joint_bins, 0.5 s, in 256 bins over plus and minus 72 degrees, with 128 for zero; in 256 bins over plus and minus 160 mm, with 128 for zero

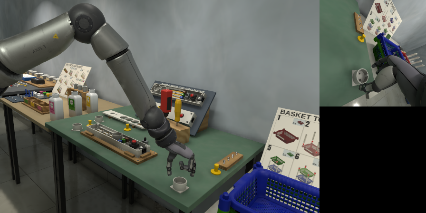R joints 133 33 -22 95 -131 -11 137, 472 -480 56, 0 0 -100, 67 -75 0, 38, tips 13 5 105, 12 73 105, 5 37 62, -9 34 56. Torso joints 763. Base. Camera -62 -843 433, 73 63 -26, 67 -74 5

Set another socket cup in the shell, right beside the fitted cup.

121 135 136 124 124 121 127 92 128 132 128 129 121 128 128 128 128 128 128 128 128 128 128 128
